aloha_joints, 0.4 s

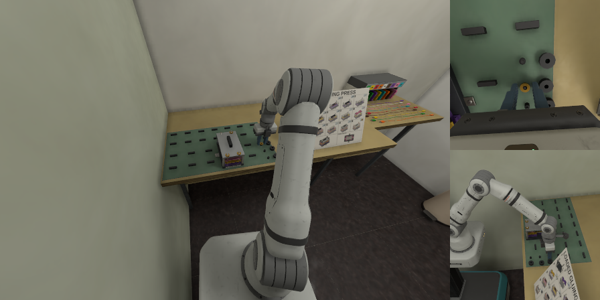R joints 13 34 96 0 50 -19, 608 -130 875, 0 0 -100, 9 -100 0, 28. Torso joints 423. Camera 4 142 1456, 69 -7 -72, -10 -99 0
[0.235, 0.588, 1.673, 0.004, 0.878, -0.331, 0.25, 0.423]

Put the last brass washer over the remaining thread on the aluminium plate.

[0.235, 0.588, 1.675, 0.004, 0.877, -0.331, 0.12, 0.423]
